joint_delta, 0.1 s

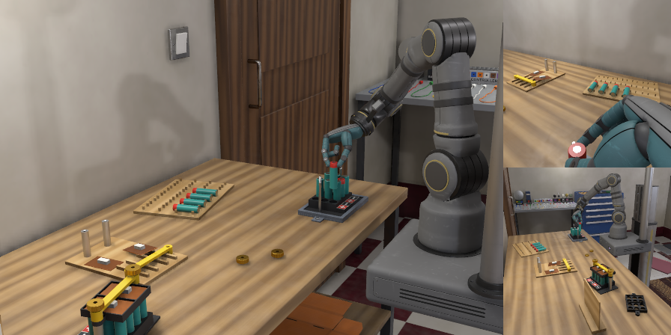R joints 28 4 -16 126 57 77 -70, 352 -52 125, -17 69 -71, 97 25 0, 7, tips 13 24 104, 13 50 105, 5 38 53. Torso joints 461. Base. Camera -227 1263 573, 50 -81 -30, -86 -52 -3

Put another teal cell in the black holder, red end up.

R502522500512511486468493t501511497i502489497 B500500500
